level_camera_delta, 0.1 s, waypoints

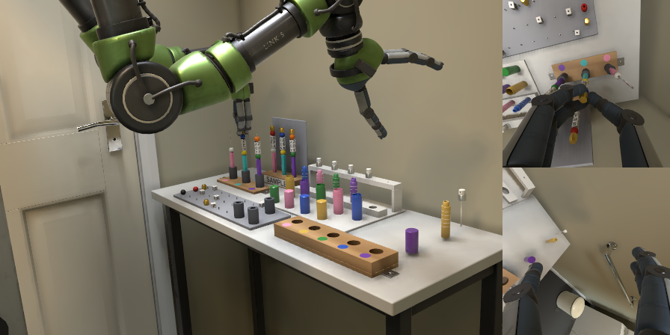R 266 116 927, 78 58 26, 61 -79 -5, 126, tips 0 -75 146, 12 74 147, -12 74 147. L -44 249 1496, 0 100 -1, -30 1 95, 0, tips 0 9 144, 12 -9 146, -12 -4 145. Base. Camera 416, -2 24 97, 100 7 0

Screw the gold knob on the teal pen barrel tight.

R500500499i500500500m500500500 L501500500501528499500t500487494i500511495m500507496 B500500500
